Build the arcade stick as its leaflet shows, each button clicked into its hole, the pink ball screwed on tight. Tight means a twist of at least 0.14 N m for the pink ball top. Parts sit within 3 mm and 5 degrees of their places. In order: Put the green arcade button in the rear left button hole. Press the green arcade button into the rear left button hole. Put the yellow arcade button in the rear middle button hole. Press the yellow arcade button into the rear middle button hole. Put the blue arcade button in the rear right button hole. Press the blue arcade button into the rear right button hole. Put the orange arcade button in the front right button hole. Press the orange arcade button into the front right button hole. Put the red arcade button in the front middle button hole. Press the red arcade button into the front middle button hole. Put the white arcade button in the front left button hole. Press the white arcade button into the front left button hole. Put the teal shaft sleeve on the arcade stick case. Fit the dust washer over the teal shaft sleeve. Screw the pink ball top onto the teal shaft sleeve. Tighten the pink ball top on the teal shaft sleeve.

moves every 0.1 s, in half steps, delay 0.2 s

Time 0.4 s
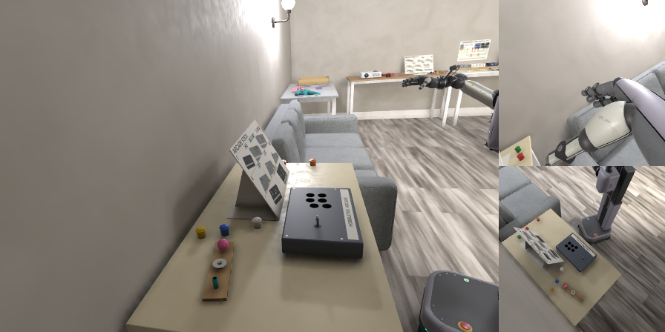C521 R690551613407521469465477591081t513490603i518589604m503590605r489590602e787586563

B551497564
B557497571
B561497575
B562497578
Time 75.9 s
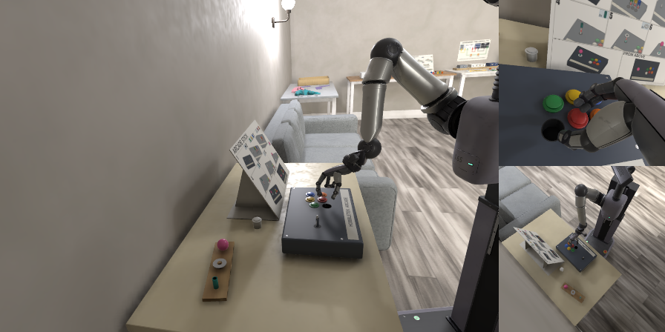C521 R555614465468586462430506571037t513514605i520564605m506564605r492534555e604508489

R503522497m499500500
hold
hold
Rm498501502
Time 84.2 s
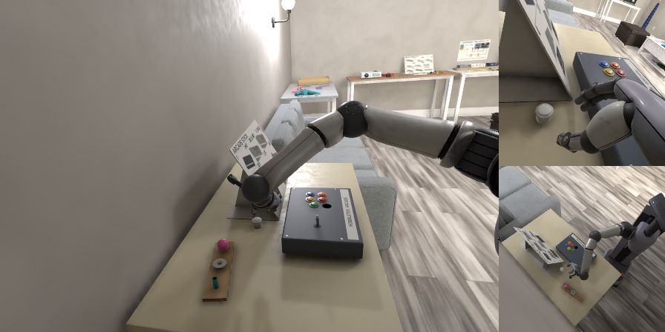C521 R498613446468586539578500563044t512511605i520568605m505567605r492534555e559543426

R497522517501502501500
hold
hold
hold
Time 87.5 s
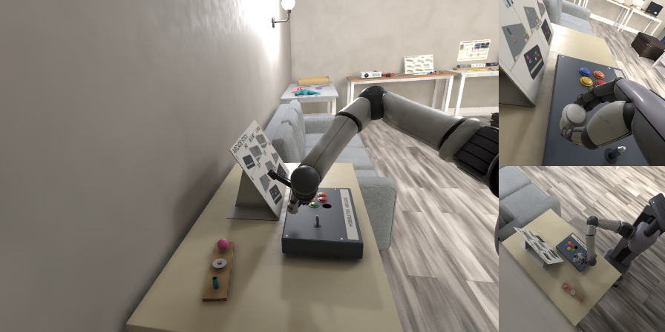C521 R529607444463588529562499579023t513521604i520557605m506557605r492536548e586536448

R568496537497488497500
R556498534500488497500e619658537
R549504527499490499500e602652517
R545508528499494499500e585614503
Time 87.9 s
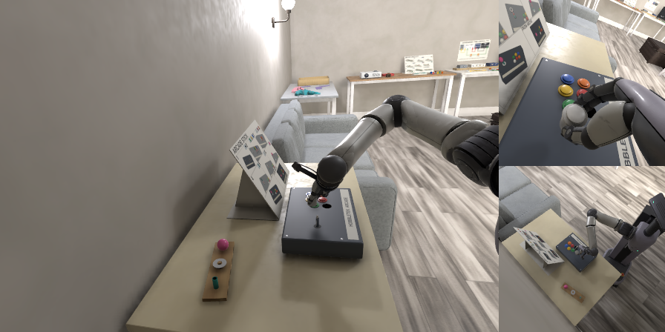C521 R542606450462589525555500583023t513521604i520557605m506557605r492536548e606551457

R542508531501496499500e575574496
R541506533501496499500e571554492
R539508531501496499500e568548489
R534520526501496499500e558542488
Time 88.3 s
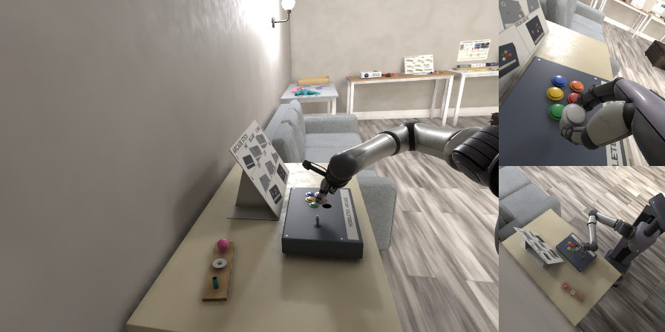C521 R548608454462590522552501586023t513521604i520557605m506557605r492536548e618567458

R528532520501496499500
R517532511
hold
hold
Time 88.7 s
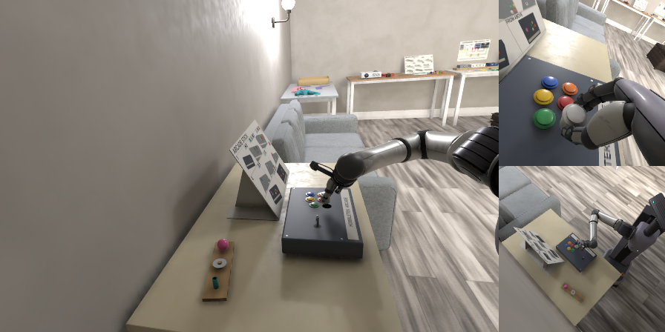C521 R553611458462590522550500587023t513521604i520557605m506557605r492536548e627573456

hold
hold
hold
hold
hold
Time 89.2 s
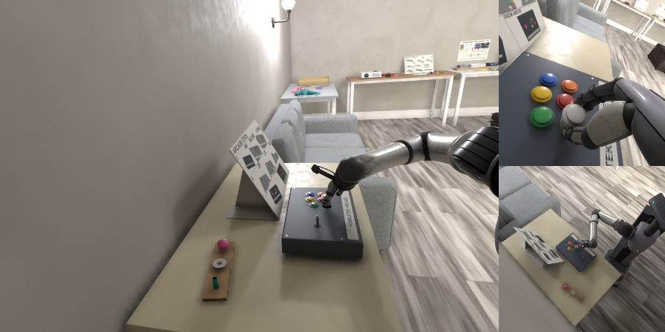C521 R553613458462590522550500587023t513521604i520557605m506557605r492536548e627573456

R499500499
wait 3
R500502500500500503500
R503506500499500504500
R504508501
R506510503
R504510504
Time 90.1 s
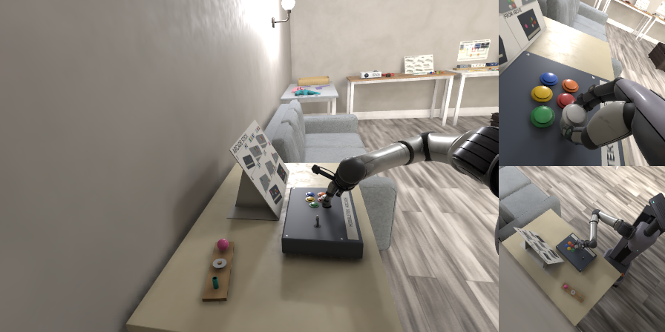C521 R553614458461589521549501587023t513521604i520557605m506557605r492536548e628574455

R504510504
R503510503
R500510500
R500508497
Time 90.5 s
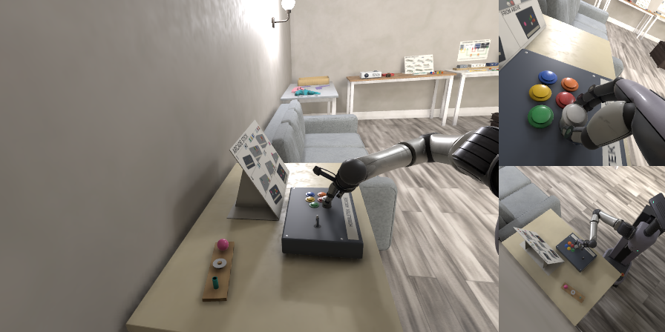C521 R554615459460589521549502587023t513521604i520557605m506557605r492536548e630575455

R500508497
hold
R499502499
hold
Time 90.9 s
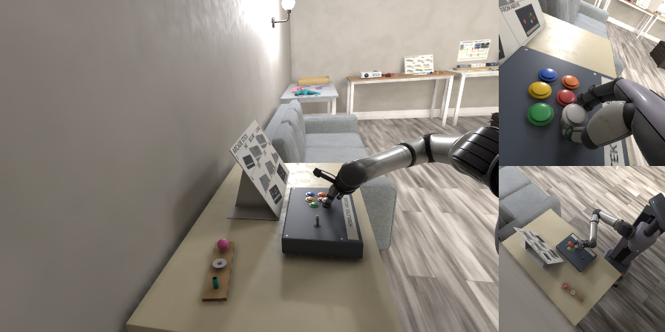C521 R554617459460589521549501587023t513521605i520557605m506557605r492536548e630575455

hold
Rt501512497i500495499m499494498
Rt500504499i500498499m500498499
Rt500499500i500501500m500501500
Rt500498500i500502500m500502500
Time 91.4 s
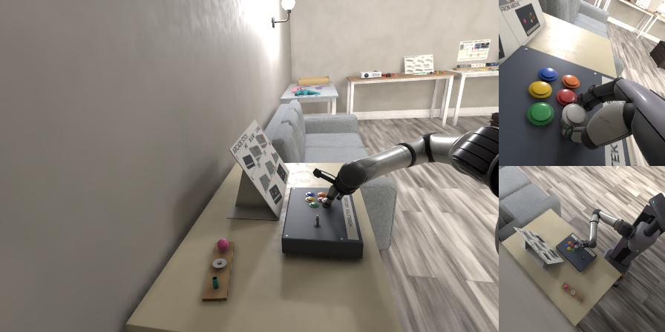C521 R554617459460589521550501587023t513521605i520557605m506557605r492536548e629575455

Rt500497500i500504500m500503500
Rt500496500i500504500m500504500
Rt500495500i500504500m500507500r500499503
Rt500497500m500507500r500498505
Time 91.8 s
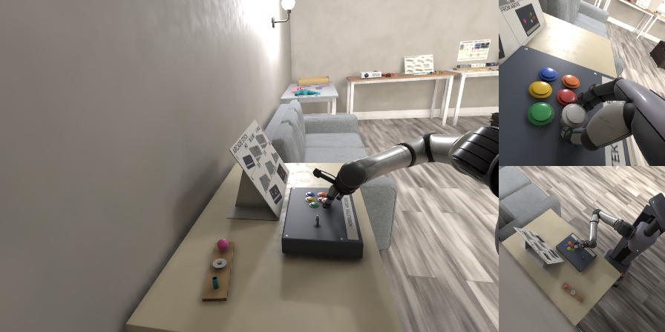C521 R554617459460589521549501587029t513518605i520560605m506559605r492536548e629575455

Ri500502500r500498505
Rm499503500r500499505
R500496497
R500484497500500503500
